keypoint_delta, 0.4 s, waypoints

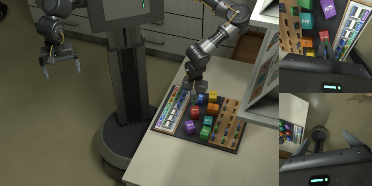R -368 1085 1187, 0 100 0, -98 0 -22, 110. L 155 1483 1384, 0 100 0, -92 0 40, 7. Base. Camera 1606, -5 71 70, 100 7 0

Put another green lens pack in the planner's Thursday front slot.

R500500500 L413508546506500499494500505 B500500500
